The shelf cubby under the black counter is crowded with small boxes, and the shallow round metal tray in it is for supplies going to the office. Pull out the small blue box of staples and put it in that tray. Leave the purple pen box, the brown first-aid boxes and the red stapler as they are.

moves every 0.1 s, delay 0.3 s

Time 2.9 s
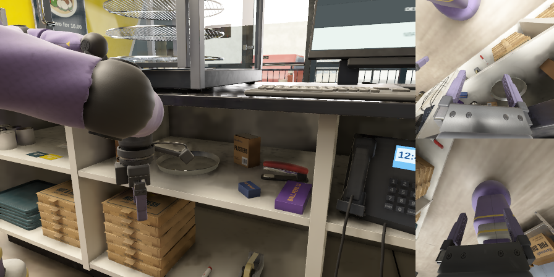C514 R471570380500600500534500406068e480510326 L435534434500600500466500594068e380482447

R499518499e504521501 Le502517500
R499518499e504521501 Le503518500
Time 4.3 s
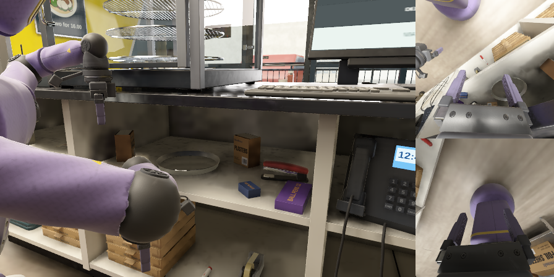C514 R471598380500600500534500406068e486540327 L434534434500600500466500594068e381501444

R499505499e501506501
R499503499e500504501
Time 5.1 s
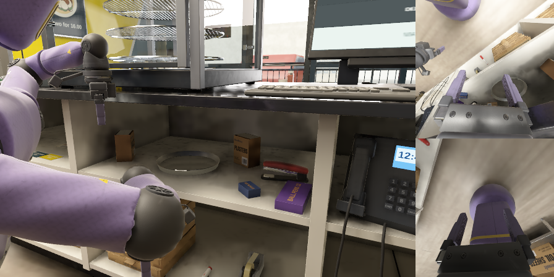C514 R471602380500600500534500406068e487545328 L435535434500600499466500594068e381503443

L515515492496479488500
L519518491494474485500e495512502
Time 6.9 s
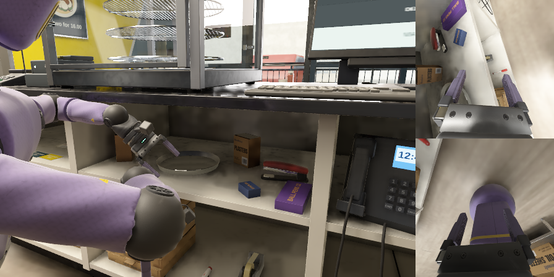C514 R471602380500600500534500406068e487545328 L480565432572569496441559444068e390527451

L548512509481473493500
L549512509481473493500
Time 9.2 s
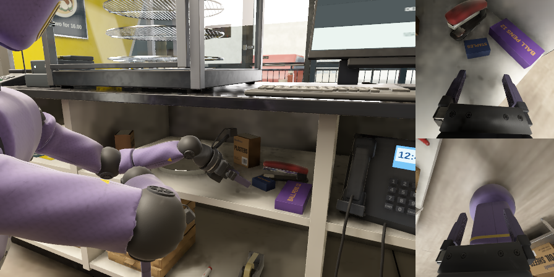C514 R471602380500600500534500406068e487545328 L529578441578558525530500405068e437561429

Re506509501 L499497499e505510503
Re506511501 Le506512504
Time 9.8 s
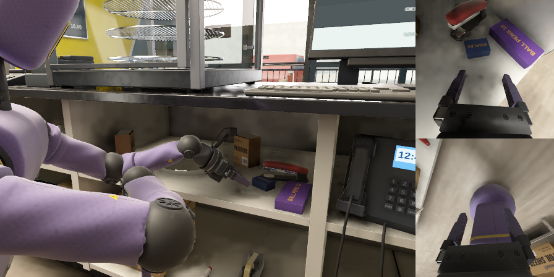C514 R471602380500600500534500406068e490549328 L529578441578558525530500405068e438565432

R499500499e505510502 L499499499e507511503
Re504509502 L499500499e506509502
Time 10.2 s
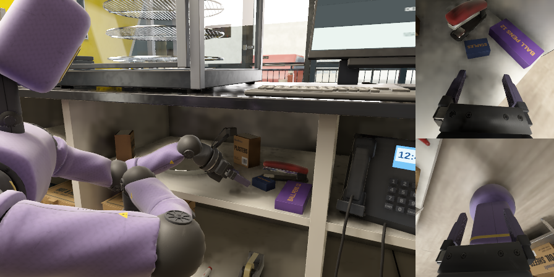C514 R471602380500600500534500406068e493554329 L529578441578558525530500405068e440572434

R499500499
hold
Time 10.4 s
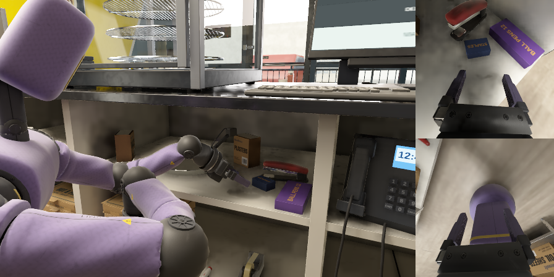C514 R471602380500600500534500406068e494556329 L529578441578558525530500405068e441574435

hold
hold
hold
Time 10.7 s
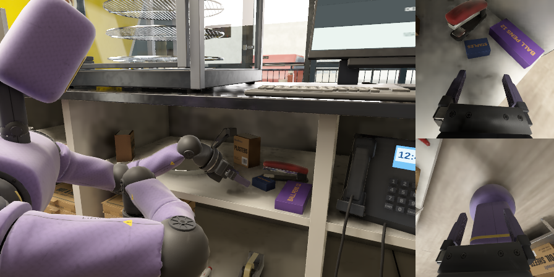C514 R471602380500600500534500406068e494557330 L529578441578558525530500405068e441574435

L504499502500496500500
L510498505500491499500
L513498508501488499500e517492491
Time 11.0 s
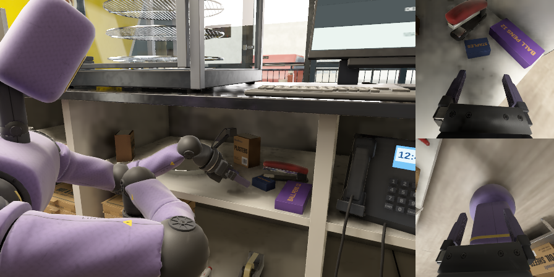C514 R471602380500600500534500406068e494557330 L529578441578558525530500405068e441574435

L515498509502487498500e518487493
L516497509502487497500e516481496
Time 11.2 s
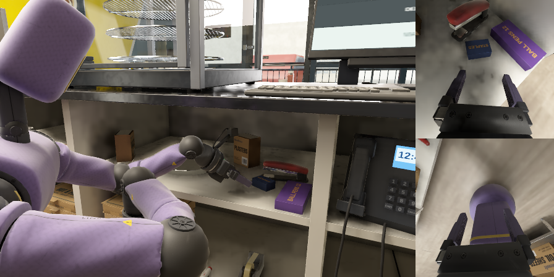C514 R471602380500600500534500406068e494557330 L531578442577558528534500406068e442574434

L514497508503488496500e515476499
L511497507503490495500e512478499
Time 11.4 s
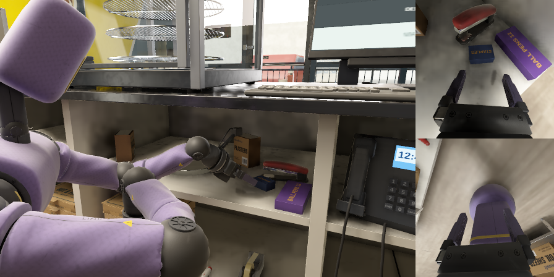C514 R471602380500600500534500406068e494557330 L533578443575557533541500409068e446572433

L508496507502492495500e510482497
L504497505501495496500e508488497
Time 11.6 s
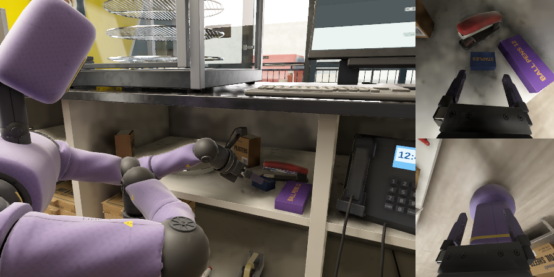C514 R471602380500600500534500406068e494557330 L538578446572555543551501414068e449569432

L502498502501497498500e505494496
hold
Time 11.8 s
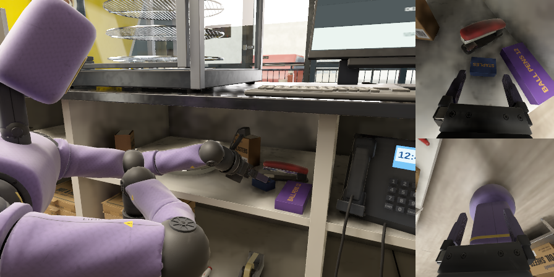C514 R471602380500600500534500406068e494557330 L541578448570551550558500418068e452564432

L500498499
hold
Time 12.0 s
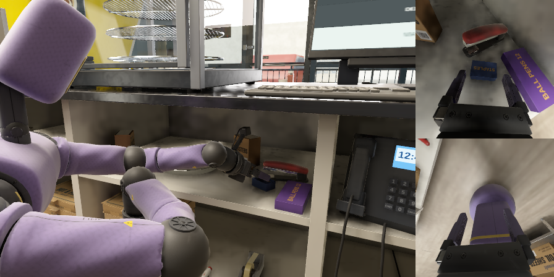C514 R471602380500600500534500406068e494557330 L542577449570549552560499420068e453561432

hold
hold
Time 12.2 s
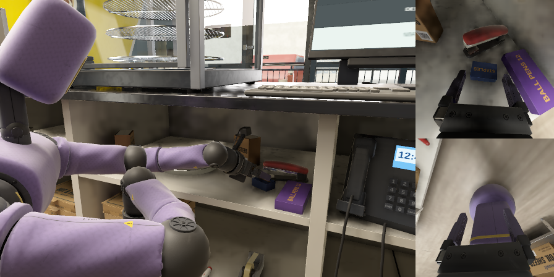C514 R471602380500600500534500406068e494557330 L542577449569549553561500421068e453560432

L502505502e504496496
L506511505501500500500e507494493
L507512506e509495490
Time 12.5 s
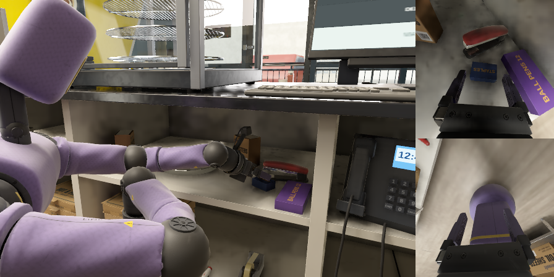C514 R471602380500600500534500406068e494557330 L542577449569549553561500421068e453560432

L507512506500501500500e510497487
L507510505e511498485
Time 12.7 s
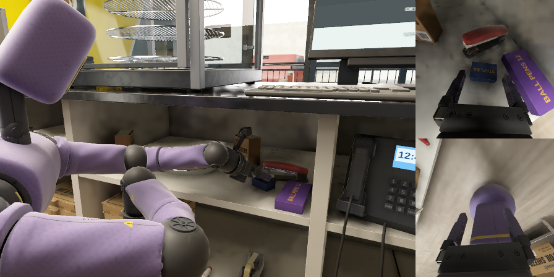C514 R471602380500600500534500406068e494557330 L543578450569549553561499421068e454559432

L505509504e511499484
L503505503e509499486
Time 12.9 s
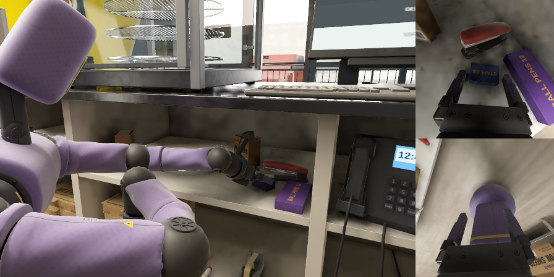C514 R471602380500600500534500406068e494557330 L545582451569548553561500421068e455558430

L501502501e507498488
hold
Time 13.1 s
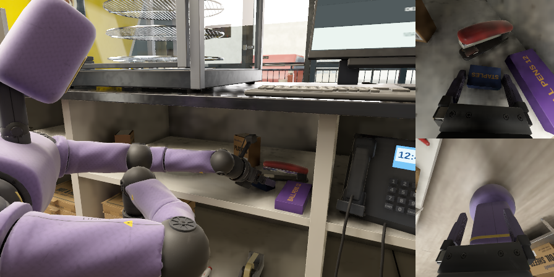C514 R471602380500600500534500406068e494557330 L547584453570549553560500420068e457557428

hold
hold
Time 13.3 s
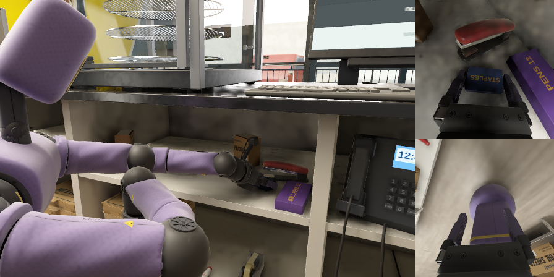C514 R471602380500600500534500406068e494557330 L549586454570549552560500420068e459557426

L496499499501500500460
L496499499501500500460
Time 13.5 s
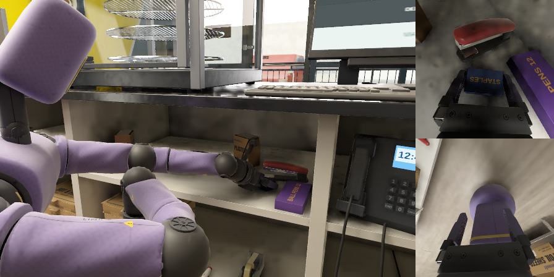C514 R471602380500600500534500406068e494557330 L549586454570549552560500420068e459557425

L497499498500500500460
L497499498500500500490
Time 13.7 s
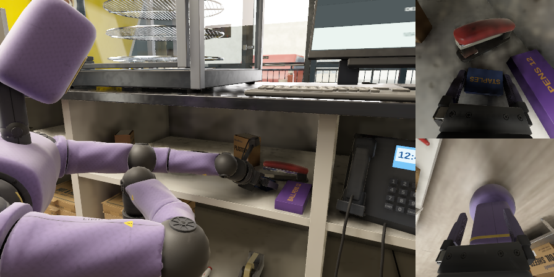C514 R471602380500600500534500406068e494557330 L549586454570548553560500420068e459557425

L497498498500500500490
L497491498500500500490
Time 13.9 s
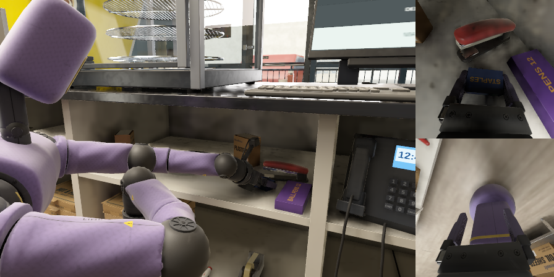C514 R471602380500600500534500406068e494557330 L549586454570548553560501420060e459557425

L497483498e502490500
L497478498
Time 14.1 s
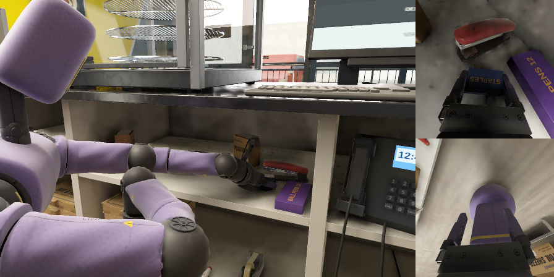C514 R471602380500600500534500406068e494557330 L549586454570548553560500420060e459557425

L497478499
L497484499
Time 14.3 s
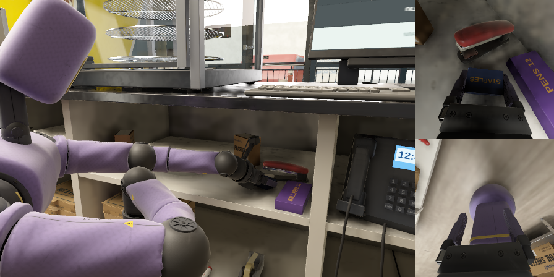C514 R471603380500600500534500406068e494557330 L549584454570548553560500420060e459556425

L497491498
hold
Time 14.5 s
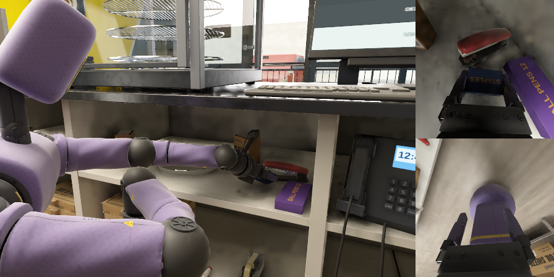C514 R471602380500600500534500406068e494557330 L549579454570548553560500420060e459553426

hold
hold
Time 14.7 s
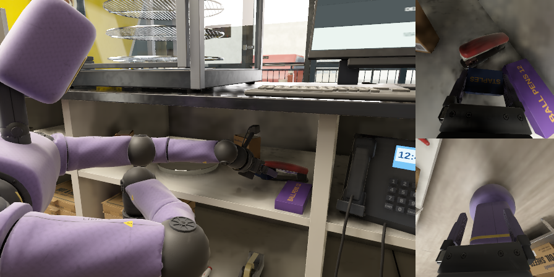C514 R471602380500600500534500406068e494557330 L549577454570548553560500420060e459551427

L489498507
L479498516
L470499524
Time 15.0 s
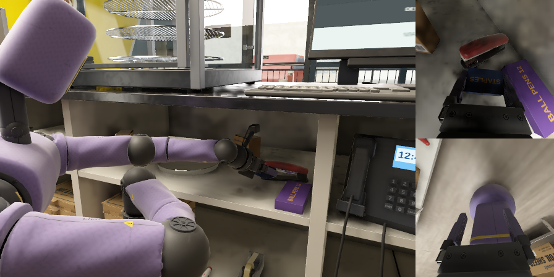C514 R471602380500600500534500406068e494557330 L549576454570548553560500420060e459551427

L464500530
L462500532
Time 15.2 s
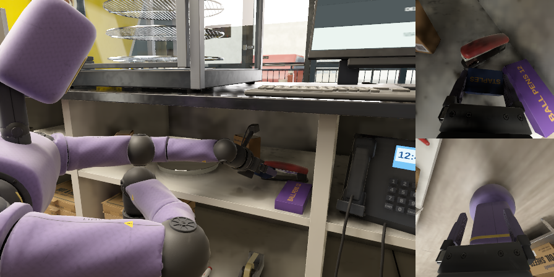C514 R471602380500600500534500406068e494557330 L548576456570548553560501420060e457551429

L461499532
L461499532
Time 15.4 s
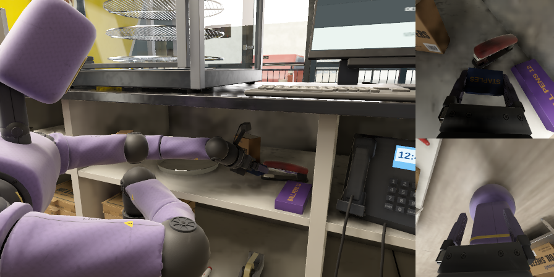C514 R471602380500600500534500406068e494557330 L542576461570548553560500420060e451552436

L461499532
L461500532e468496513
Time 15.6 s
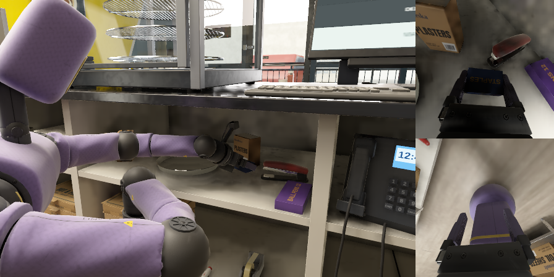C514 R471602380500600500534500406068e494557330 L533576468570548553560500420060e443552443

L461499531e468494510
L461499530
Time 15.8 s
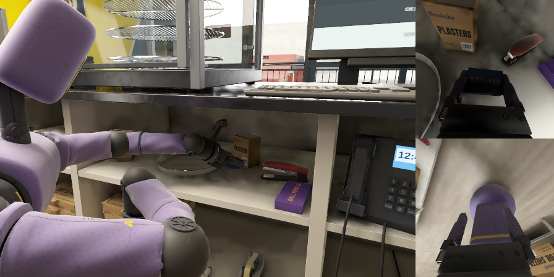C514 R471602380500600500534500406068e494557330 L525576475570548553560500420060e435552448

L461500530
L461499531
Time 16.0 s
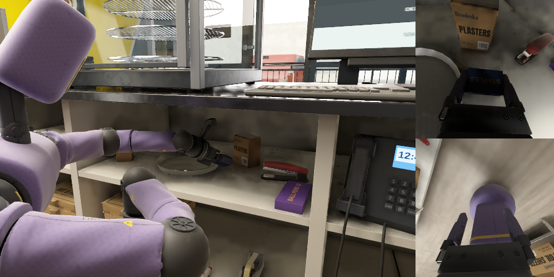C514 R471602380500600500534500406068e494557330 L517576483570548553560500420060e427551451

L462498530
L468500525
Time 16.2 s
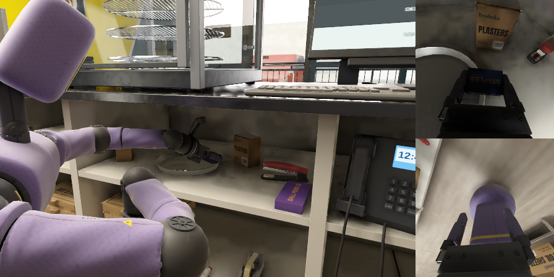C514 R470602380500600500534500406068e494557330 L508576490570548553560500420060e419550453

L475502519
L484505512500499500500
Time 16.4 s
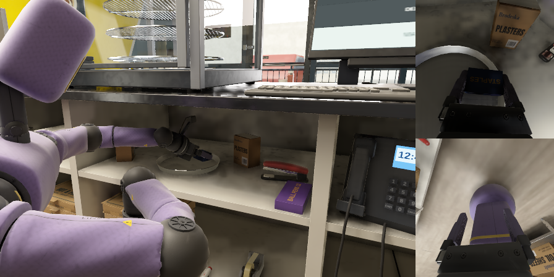C514 R471602380500600500534500406068e494557330 L499576497570548553560500420060e412549454

L490509506
L495514502
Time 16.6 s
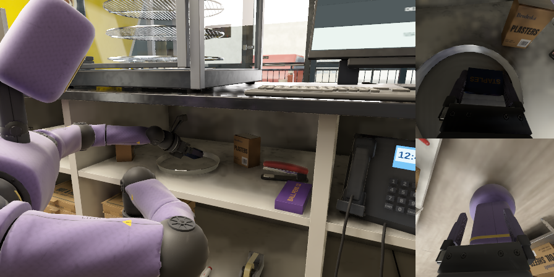C514 R470602380500600500534500406068e494557330 L492577503570548553560500420060e407548454

L498515500
L499512498
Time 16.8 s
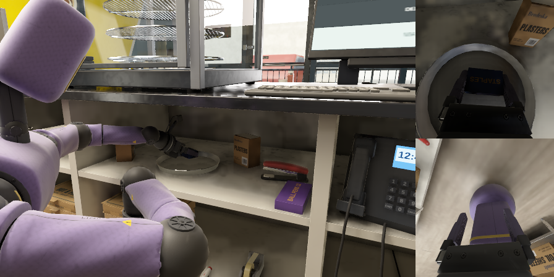C514 R470602380500600500534500406068e494557329 L488578506570548553560500420059e405548454

L499507497
hold
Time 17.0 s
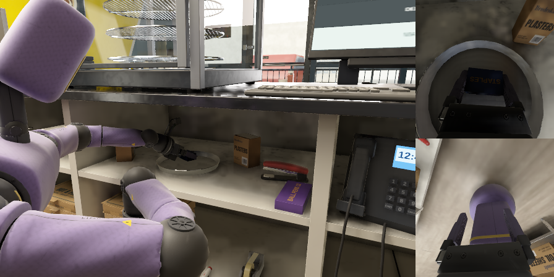C514 R471602380500600500534500406068e494557329 L487581507570548553560500420059e405549454

hold
hold
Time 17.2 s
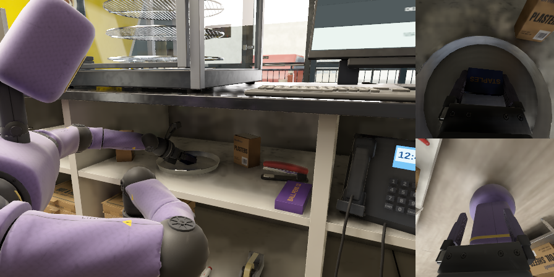C514 R471602380500600500534500406068e494557329 L487584507570548553561500420059e406550454

L499499498500500500510
hold
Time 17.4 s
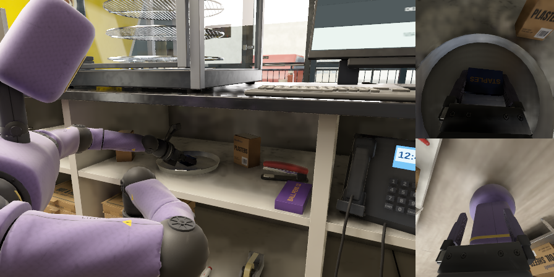C514 R471602380500600500534500406068e494557329 L487585507570548553560500420059e406550454

hold
hold
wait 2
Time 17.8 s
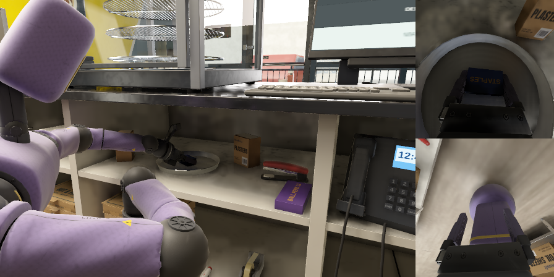C514 R471602380500600500534500406068e494557330 L487585507570548553560500420062e406550454

L498495497
L494489494
L489483491
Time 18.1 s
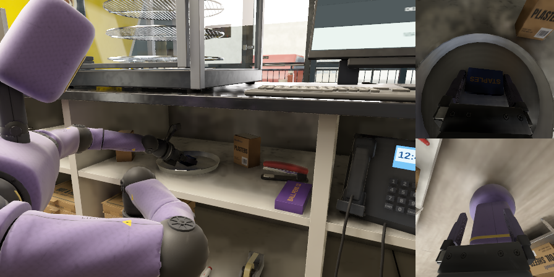C514 R471602380500600500534500406068e494557330 L487585507570548553560500420068e406550454

L485479488
L482481485
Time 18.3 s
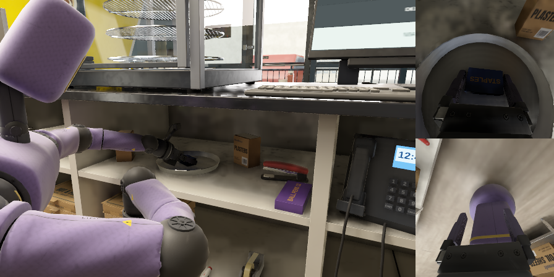C514 R471602380500600500534500406068e494557330 L487585507570548553561500420068e405550454

L478485481
L472489478
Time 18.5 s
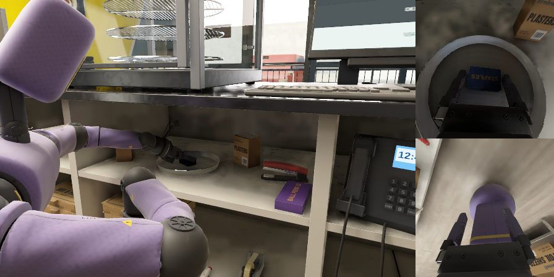C514 R471602380500600500534500406068e494557330 L485581505570548553561500420068e402548454

L466492474e466493489
L465495473e465495485
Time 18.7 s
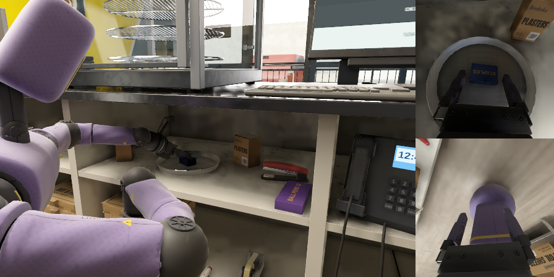C514 R471602380500600500534500406068e494557330 L481577502570548553561500421068e396546453

L469497475
L477498481499501500500
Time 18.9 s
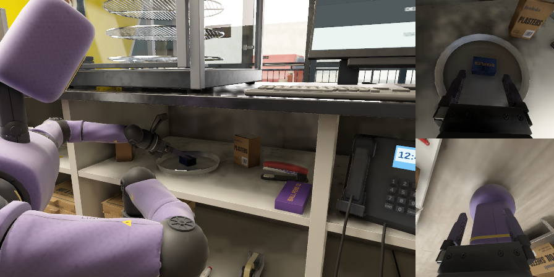C514 R471602380500600500534500406068e494557330 L475574498570548553561500421068e389544451

L485499487
L491499492
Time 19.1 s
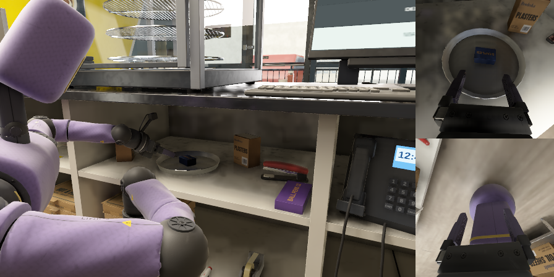C514 R470602380500600500534500406068e494557330 L467573492570548554561501421068e381543447

hold
hold
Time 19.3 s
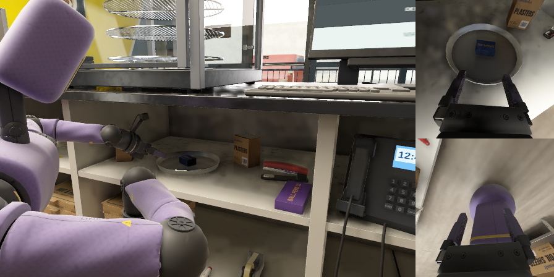C514 R470602380500600500534500406068e494557330 L461573487570548553560500420068e375541444

hold
hold
